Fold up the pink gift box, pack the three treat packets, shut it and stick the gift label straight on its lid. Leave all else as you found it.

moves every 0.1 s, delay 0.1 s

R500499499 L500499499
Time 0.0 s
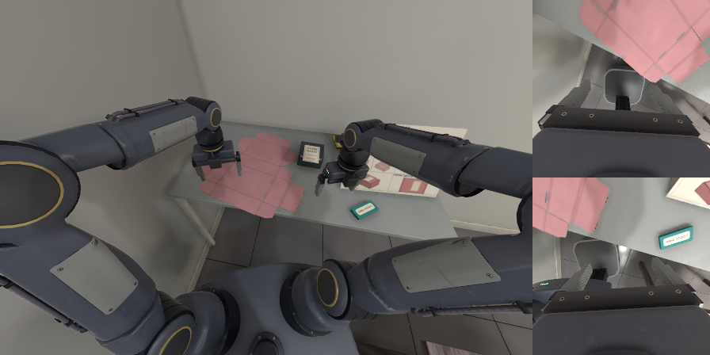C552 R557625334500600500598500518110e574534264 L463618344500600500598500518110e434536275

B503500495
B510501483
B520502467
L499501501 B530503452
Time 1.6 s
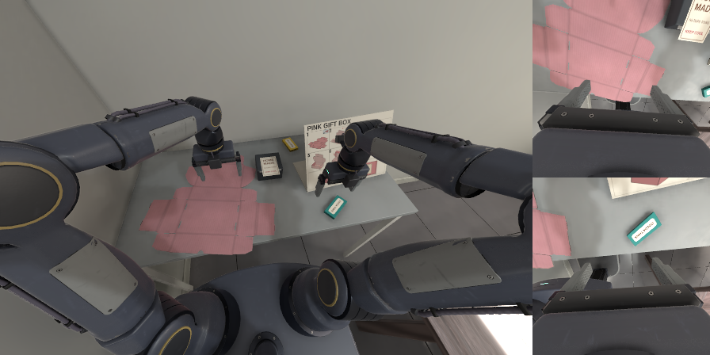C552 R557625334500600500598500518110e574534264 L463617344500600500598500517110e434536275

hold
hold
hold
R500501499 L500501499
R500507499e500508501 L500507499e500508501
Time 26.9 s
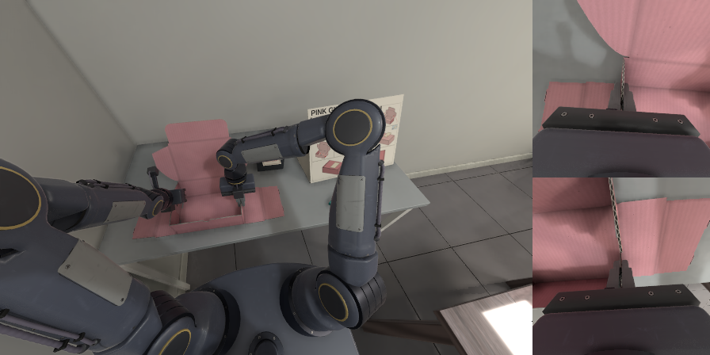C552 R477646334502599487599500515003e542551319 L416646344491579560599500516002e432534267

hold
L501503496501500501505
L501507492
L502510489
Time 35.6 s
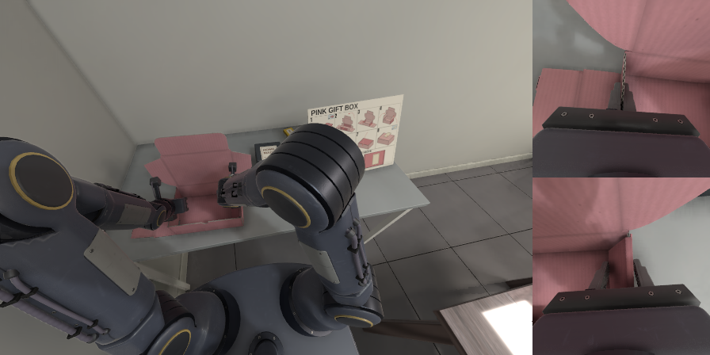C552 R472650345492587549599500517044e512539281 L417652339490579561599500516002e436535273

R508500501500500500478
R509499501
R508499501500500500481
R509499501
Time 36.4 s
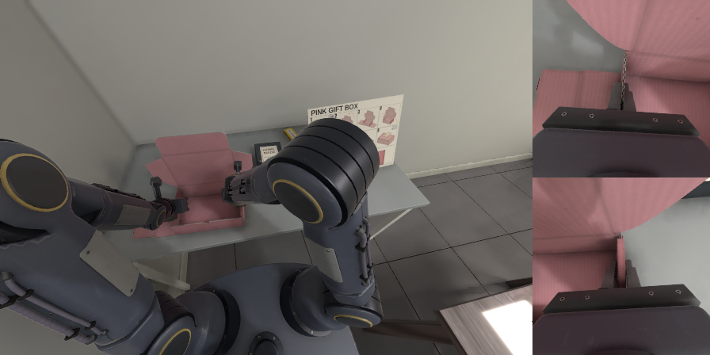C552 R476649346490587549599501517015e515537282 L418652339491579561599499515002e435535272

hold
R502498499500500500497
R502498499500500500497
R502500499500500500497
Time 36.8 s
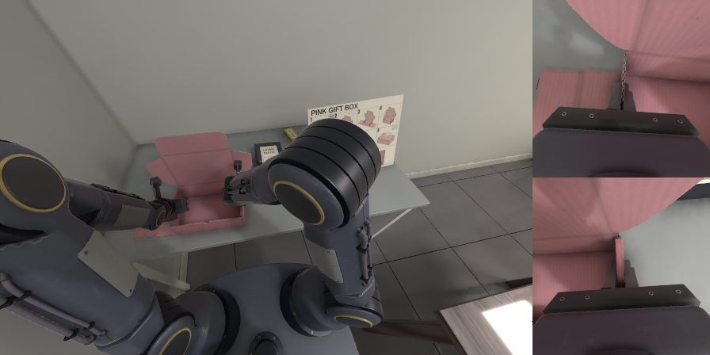C552 R476648346492587549599500516011e516537281 L418652339492579561599499514002e434535272

R501504499500499500500
R501508499
R501509499
R501510499
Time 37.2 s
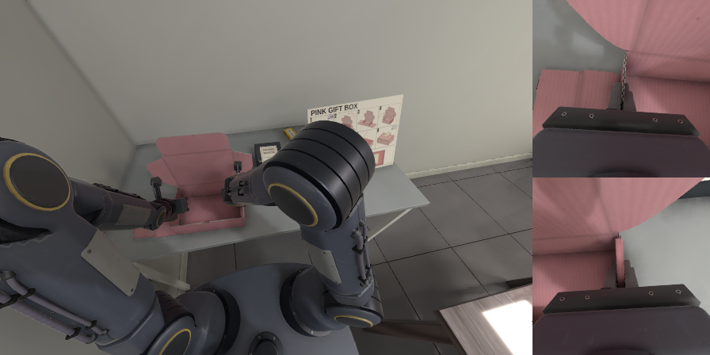C552 R476650346491586550599501516011e514538281 L418652339491579561599500515002e435535273

R501509499
hold
hold
hold
R499500499500500500495 L498503498500499500524
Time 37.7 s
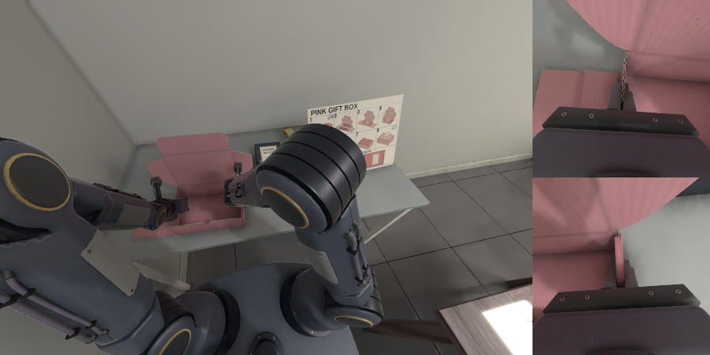C552 R476651346492586550599500515010e512538281 L418652339491579561599500515002e435535273

R498497499500502500495 L498501498500500500500
R498496499500501500495 L498500497
L500497496499501500500
R500498499500501501500 L501487495494501500500
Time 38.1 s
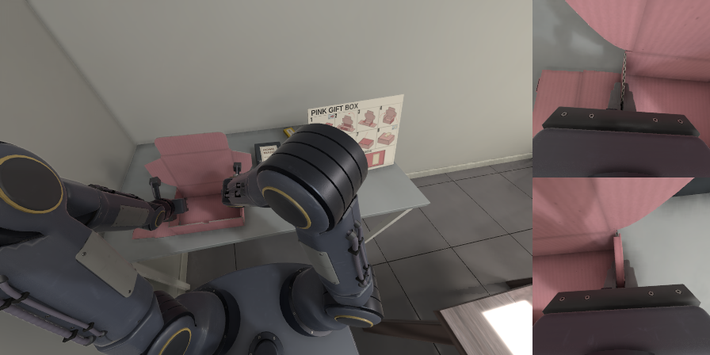C552 R476650346493587550599499514009e513538281 L418652338492579561599499514002e434534271

L500477494489500499500
L499472493487500499500
L499471493487500499500
L501471493487500498500
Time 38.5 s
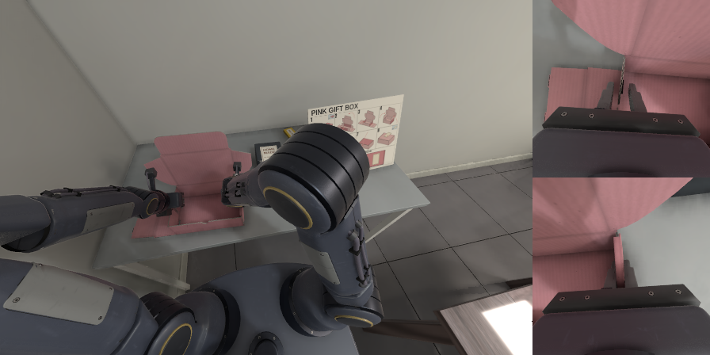C552 R476650346494587550599500513009e513538281 L417643336493587549599500514026e423533256

R504500501 L499473493487500497474
R517500507 L486482492488500495500
R531500513 L471491491490501492500
R536499515 L464496492492501490500
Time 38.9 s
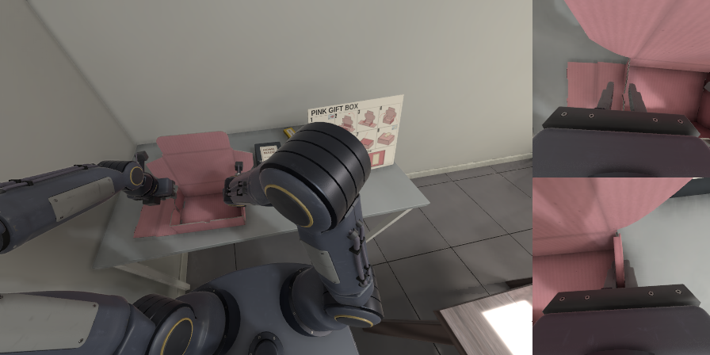C552 R479650347494587550599500513009e514538281 L415632333498595532599498514026e420534249

R535499514 L462495492493501490500
R522499509 L464495492493501490500
R509499503 L466496492493501491500
L479497495495501494500
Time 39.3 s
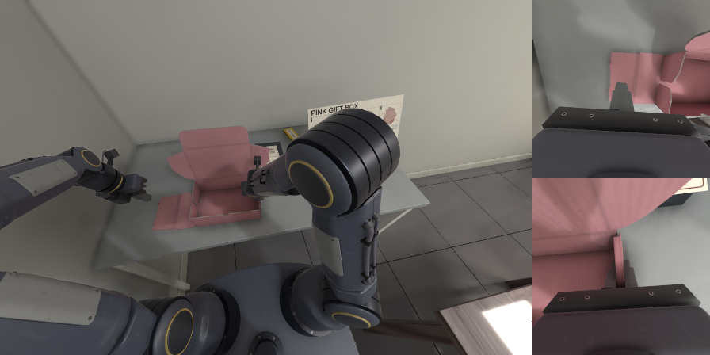C552 R492650353493587549599500514009e521536285 L398630330513597521598484513000e418535255

L492498498
L499499499
hold
hold
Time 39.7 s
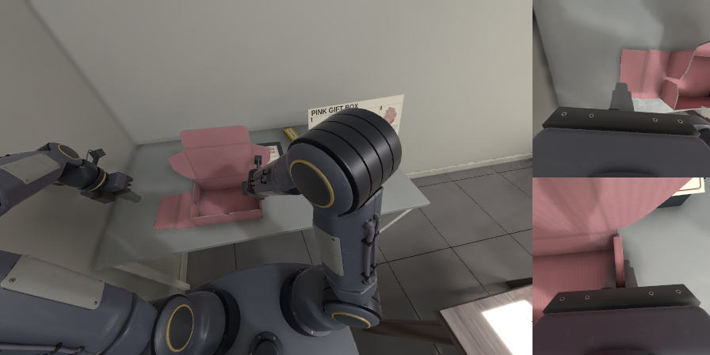C552 R492650353494587550599500513009e521536285 L392630329519597517597479513000e416536259

R501499499499500506500
R502499500498500512500 L502503499500500500500
R504499500498500514500 L503519499501500496500
R504499500499500513500 L504536499501500492500
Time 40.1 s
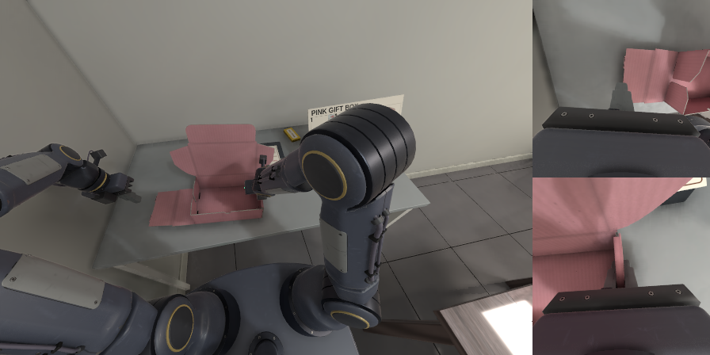C552 R492650353484586548599511513009e524535286 L393632329519597517597478513000e416536260

R502499500499500509500 L508544500501500491500
L514543501502500491500
L523526502502500488500
R500499499501500499500 L529506502502500484500
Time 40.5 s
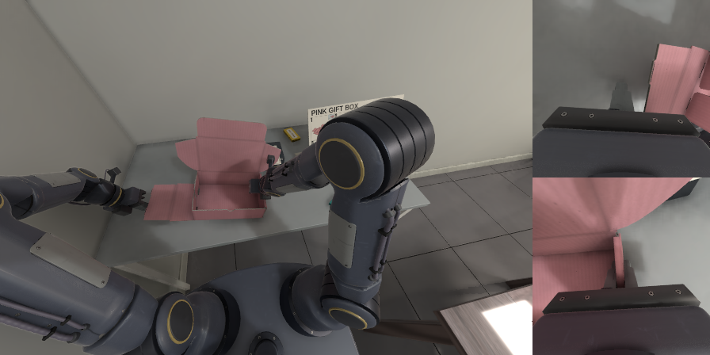C552 R493650353475585547597521513009e530535288 L397650329533592518592464513000e411541270

R500499499501500494500 L529494503503500482500
R499500499501500489500 L524491502503500483520
R497500498502500487500 L521490502503500483500e493506506
R498499498502500488500 L519489502502500483540
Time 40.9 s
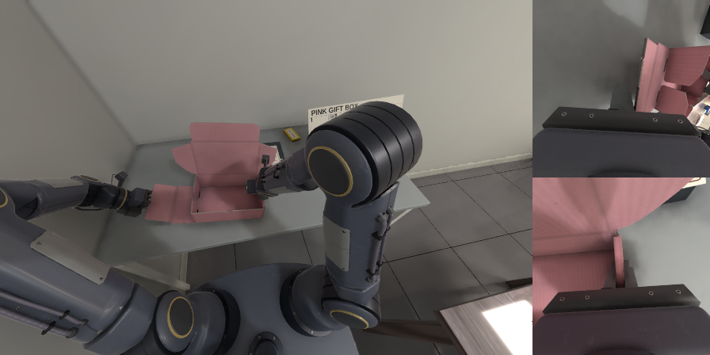C552 R493650353485586548599510513009e526535287 L409648331556580522580441511000e407545272

R499499499501500492500 L517488502502500484540
L518488502502500485540
L523487502502500491526
L527484503
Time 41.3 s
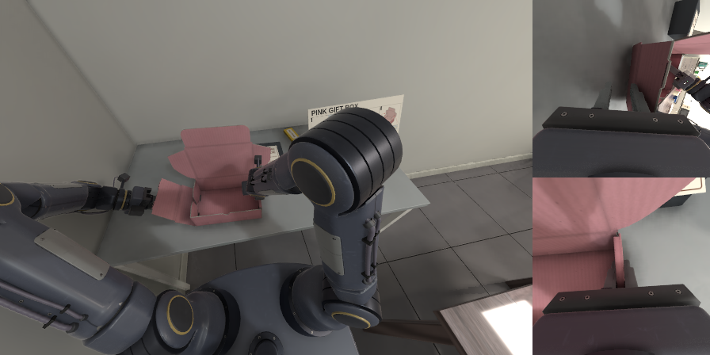C552 R492650353493587549599500514009e521536285 L416643332573564524564424509040e404547274

L531485503
L532488503
L532490504
L530491504500500501506
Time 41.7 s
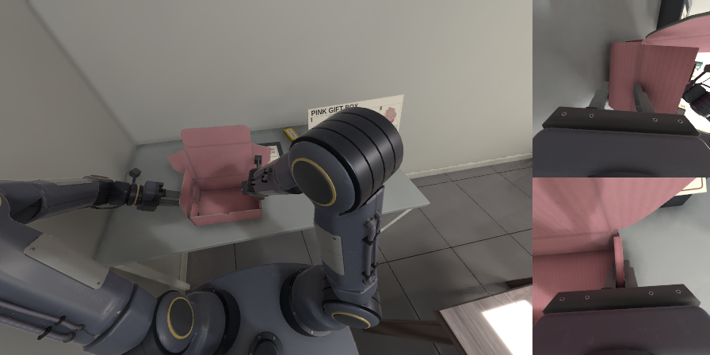C552 R492650353492587549599501514009e522536285 L429638334573564524564424508044e408543271

L526494503500499507500
L523497503500498514504
L515500504501497519500
L507503504501497519500
